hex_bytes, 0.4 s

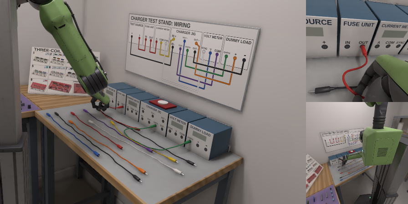R -233 506 1334, -23 93 28, 96 18 22, 0, tips 18 38 106, 19 53 107, 7 45 65, -10 42 59. Base. Camera 536, 3 31 95, 99 -11 0

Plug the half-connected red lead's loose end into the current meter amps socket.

800800800800800800ED07FC7BD80F7F885C8117FA7F48368017F1842800800800
